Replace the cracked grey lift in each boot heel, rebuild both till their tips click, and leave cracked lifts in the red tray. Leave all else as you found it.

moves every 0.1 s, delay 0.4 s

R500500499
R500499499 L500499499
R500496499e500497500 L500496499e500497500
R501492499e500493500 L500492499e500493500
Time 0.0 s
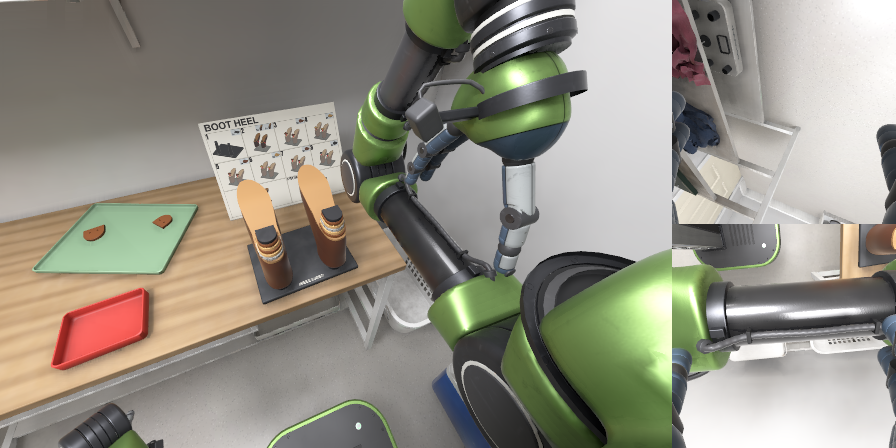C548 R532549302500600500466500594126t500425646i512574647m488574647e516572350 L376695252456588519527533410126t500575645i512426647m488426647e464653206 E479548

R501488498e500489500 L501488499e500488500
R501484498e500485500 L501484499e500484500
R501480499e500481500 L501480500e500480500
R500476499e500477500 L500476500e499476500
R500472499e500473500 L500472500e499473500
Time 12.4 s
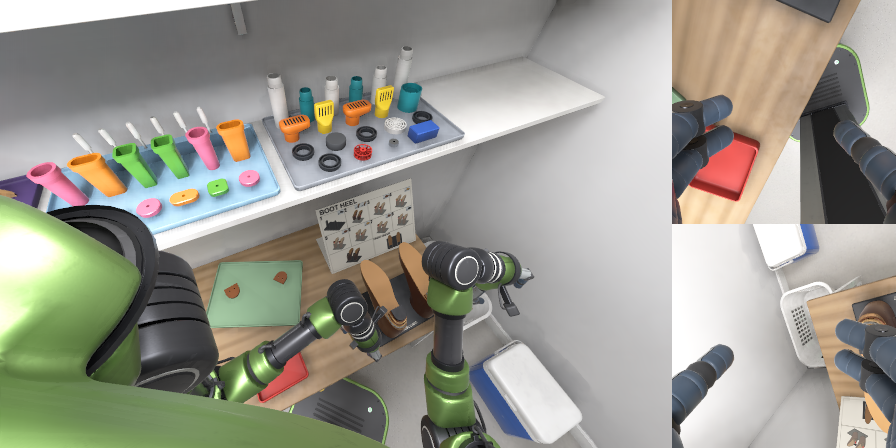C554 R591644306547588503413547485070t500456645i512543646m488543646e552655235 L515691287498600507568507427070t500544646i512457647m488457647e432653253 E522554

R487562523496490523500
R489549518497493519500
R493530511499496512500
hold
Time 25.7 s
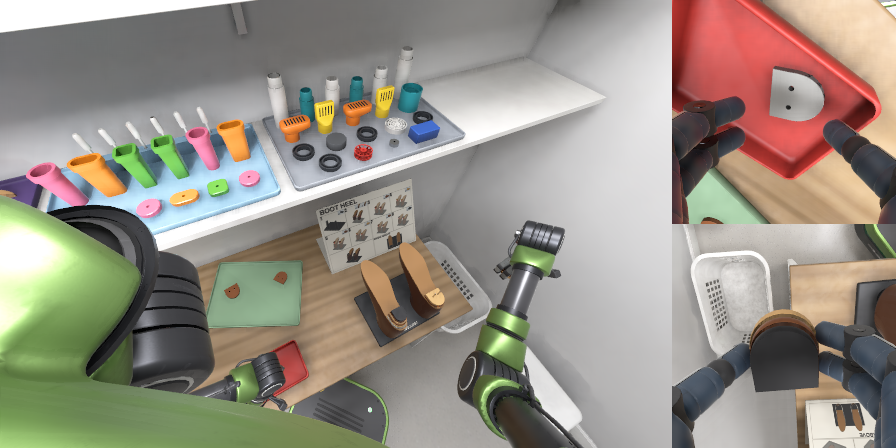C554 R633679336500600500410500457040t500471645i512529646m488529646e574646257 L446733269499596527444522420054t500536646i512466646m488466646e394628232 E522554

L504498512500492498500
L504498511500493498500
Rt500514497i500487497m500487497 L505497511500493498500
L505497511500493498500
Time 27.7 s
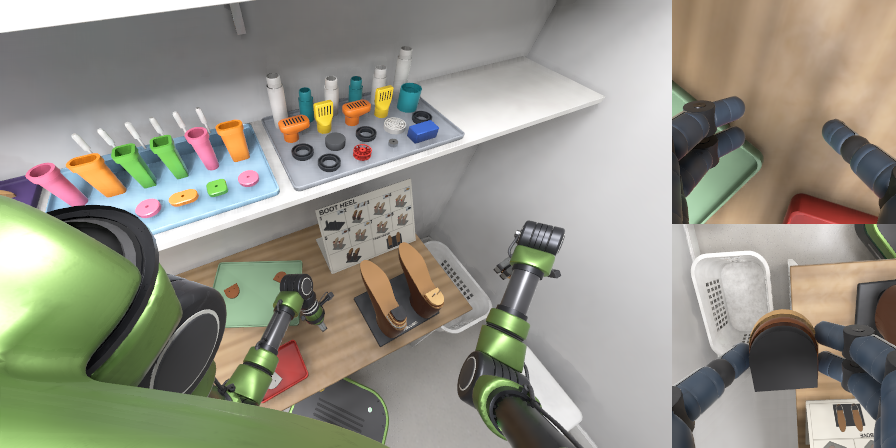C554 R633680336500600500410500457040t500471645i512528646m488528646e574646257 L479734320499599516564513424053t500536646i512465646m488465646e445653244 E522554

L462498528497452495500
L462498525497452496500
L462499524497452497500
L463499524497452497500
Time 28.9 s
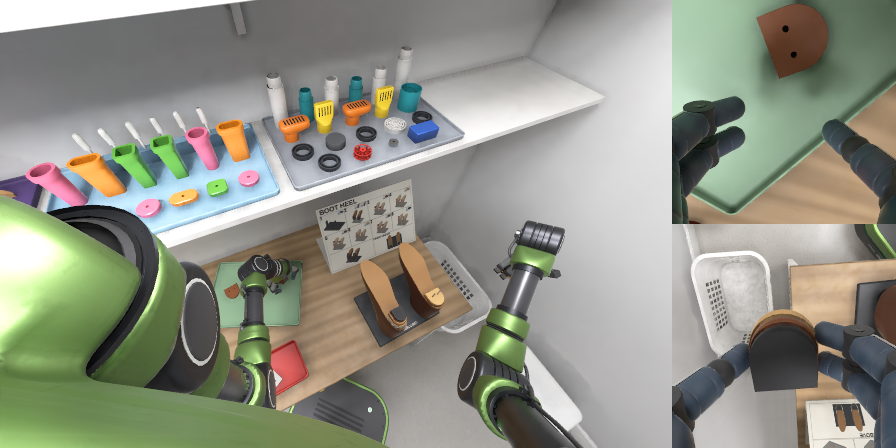C554 R633680336500600500410500457040t500471645i512528646m488528646e574646257 L447735351500600502573498568053t500536646i512465646m488465646e452655257 E522554

hold
hold
hold
L498508497t500495500i500505500m500505500
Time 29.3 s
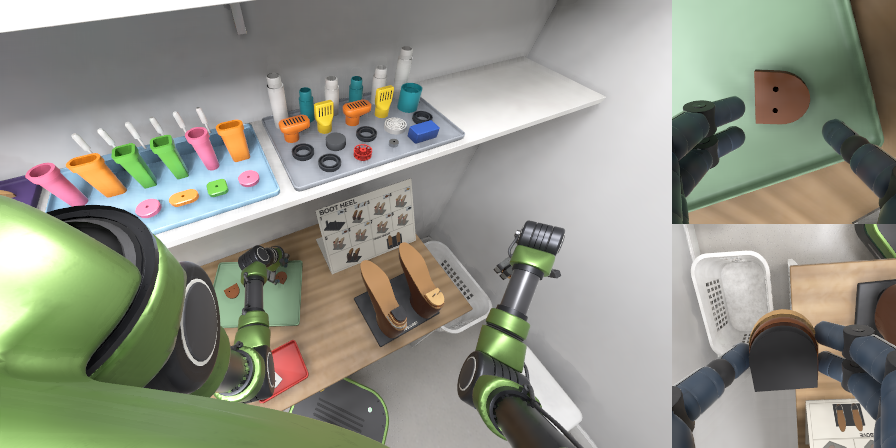C554 R633680336500600500410500457040t500471645i512528646m488528646e574646257 L442735362501600500546500589053t500536646i512465646m488465646e451655265 E522554

L497515495500499500500
L496519495t500495500m500505500
L497518495t500495500i500505500m500505500
L498515497t500495500i500505500m500505500
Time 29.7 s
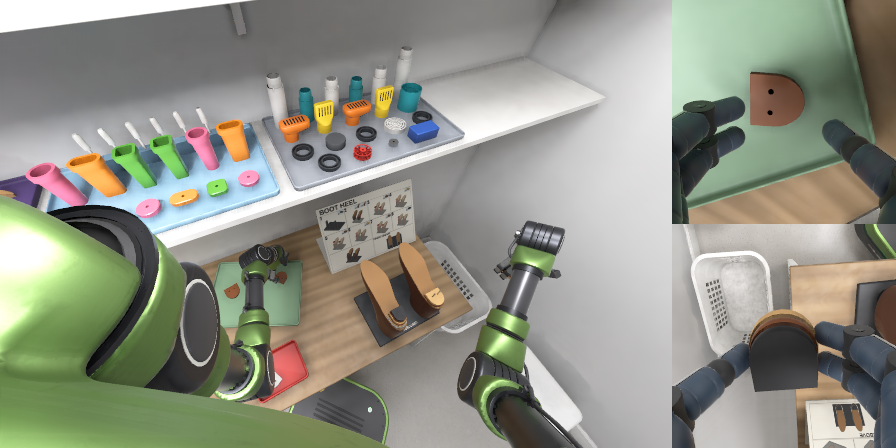C554 R633680336500600500410500457040t500471645i512528646m488528646e574646257 L442735363500600500545500589053t500536646i512465646m488465646e450655265 E522554

L499511498t500495500i500505500m500505500
Lt500495500i500505500m500505500
Lt500495500i500504500m500505500
Lt500495500i500504500m500505500
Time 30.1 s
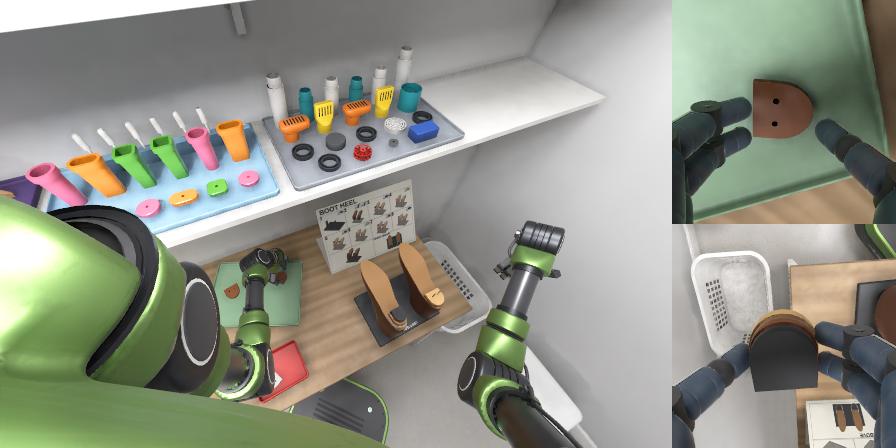C554 R633680336500600500410500457040t500471645i512528646m488528646e574646257 L441740361500600500544500590042t500530646i512470646m488471647e450655266 E522554

Lt500498500i500499500m500501500
Lt500493498i500504499m500505499
Lt500487495i500509497m500510497
Lt500482493i500514496m500514496
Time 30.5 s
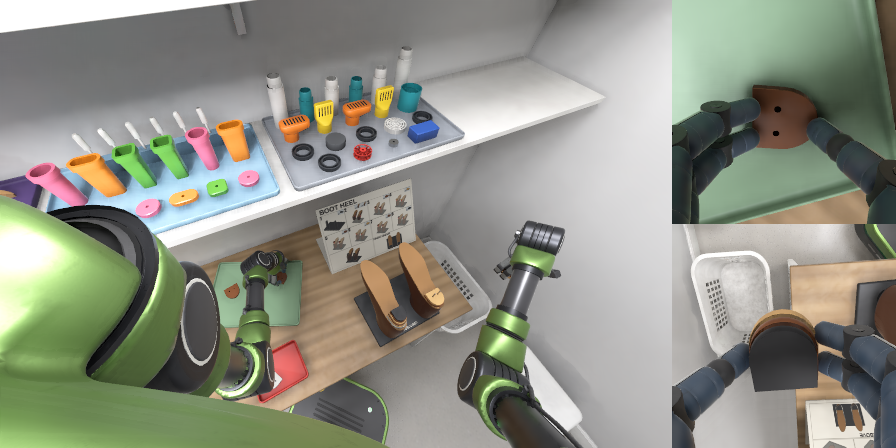C554 R633680336500600500410500457040t500471645i512528646m488528646e574646257 L441743361500600500544500590031t500524646i512476647m488476647e450655267 E522554

hold
L500494498
L502482498500502500500
L512467496500506500500m500514495
L529455492500512500500
L546449487500518500500
L557447484500524500500
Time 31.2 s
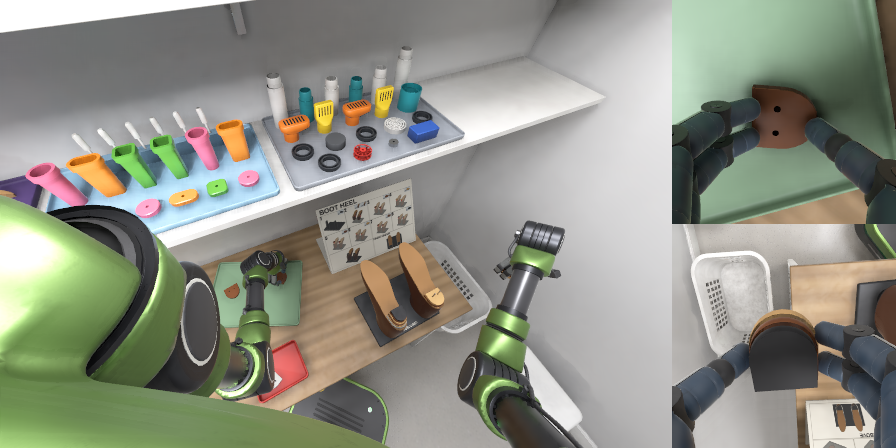C554 R633680336500600500410500457040t500471645i512528646m488528646e574646257 L441742361500600500544500590030t500523645i512476647m488476647e450655266 E522554

L564447482500528500500
L567448481499531500500
L568448481499534499500
L568448481499537499500
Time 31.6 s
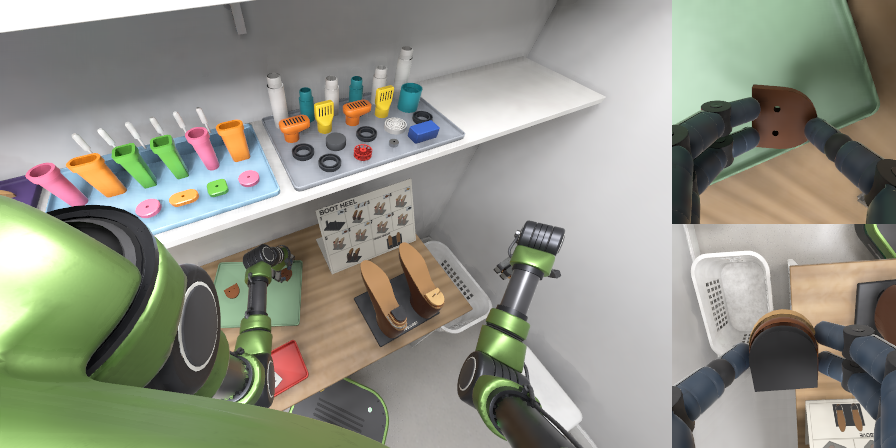C554 R633679336500600500410500457040t500471645i512528646m488528646e574646257 L451728359500600500556500583030t500523645i512475647m488476647e451655261 E522554

L568447481499539499500
L569447481499541499500
L570450480499542499500
L573456480499542499500
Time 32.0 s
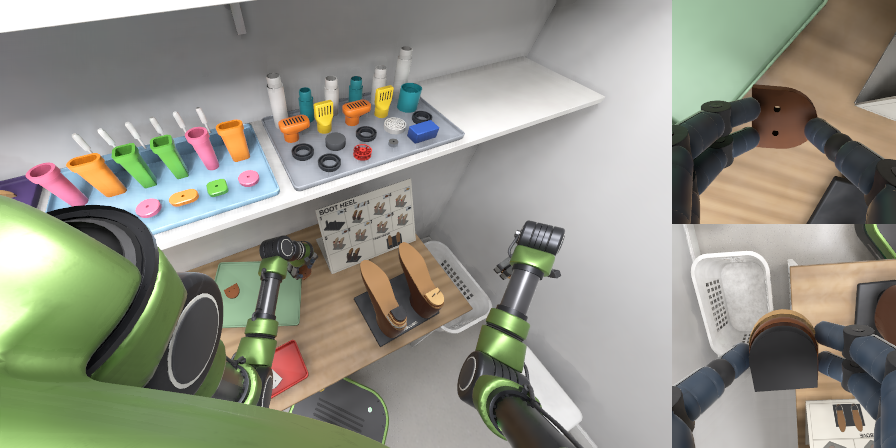C554 R633680336500600500410500457040t500471645i512528646m488528646e574646257 L472712353499600500581501559030t500523645i512475647m488476647e450655256 E522554

L577466479499543499500
L581476478499543499500
L583485477499543499500
L585490477499542499500
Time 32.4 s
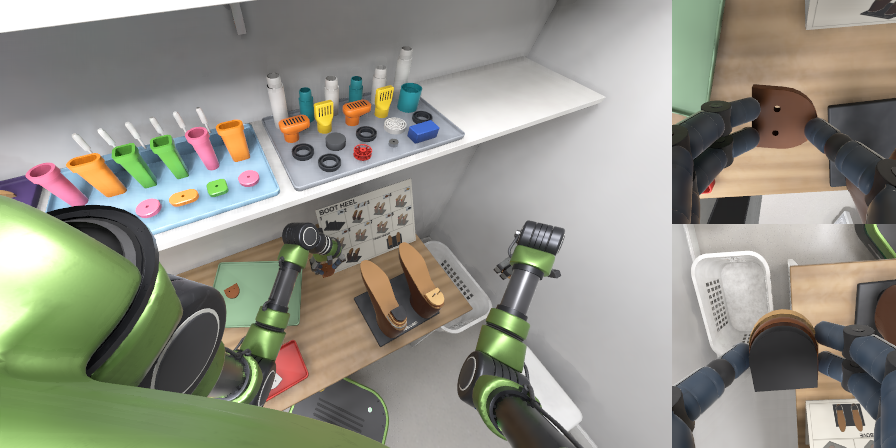C554 R633680336500600500410500457040t500471645i512528646m488528646e574646257 L494695347499600500598501517030t500523645i512475647m488476647e450655262 E522554

L585493477499540499500
L586494477499539499500
L586494477499537499500
L586493477499535499500
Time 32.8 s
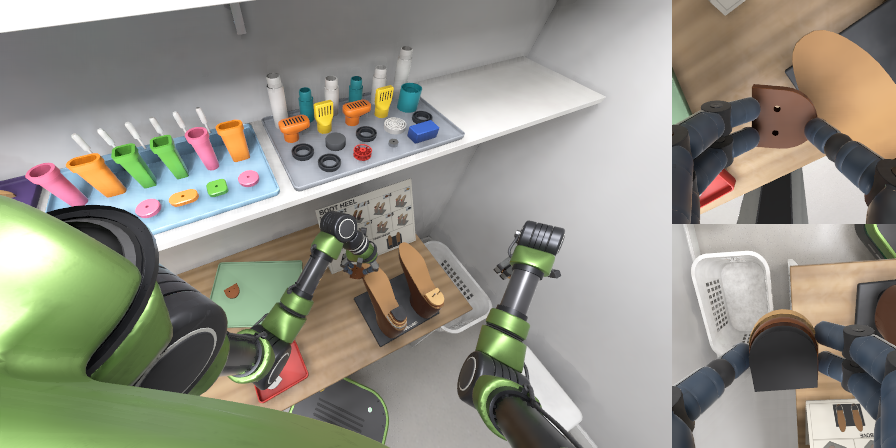C554 R633680336500600500410500457040t500471645i512528646m488528646e574646257 L520688340499600501596501471030t500523645i512475647m488476647e456655273 E522554

L586494476499532499500
L585495476500529499500
L575501478500525499500
L558512483500519499500
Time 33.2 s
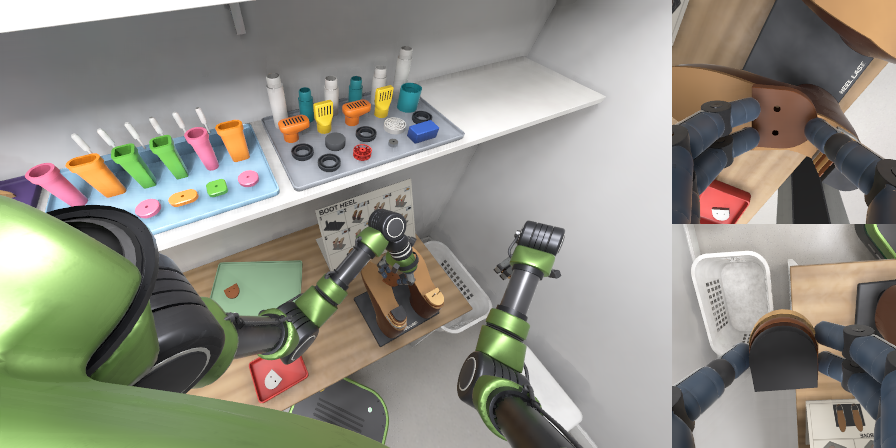C554 R633680336500600500410500457040t500471645i512528646m488528646e573646257 L547686333499600500575501433030t500523645i512475647m488476647e471651285 E522554

L538516488500512498500
L519513494500506498500
hold
L500502499500501499500
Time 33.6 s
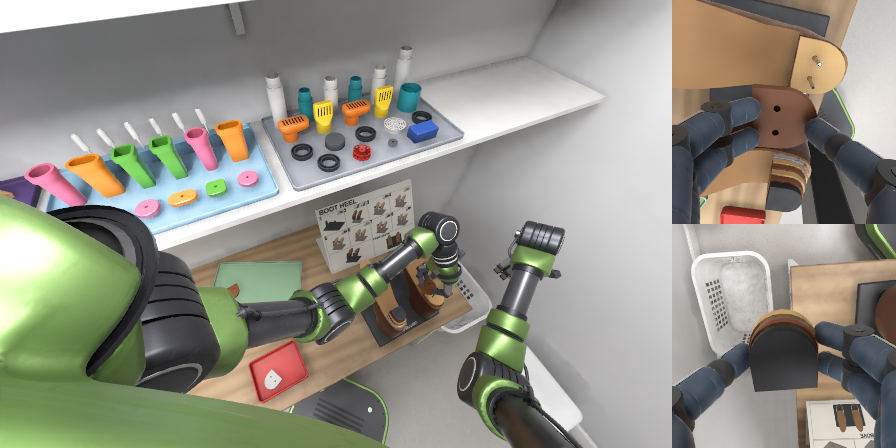C554 R632680336500600500410500457040t500471645i512528646m488528646e573646257 L573686326499600500550501413030t500523645i512475647m488476647e491641292 E522554

hold
hold
hold
L499500500
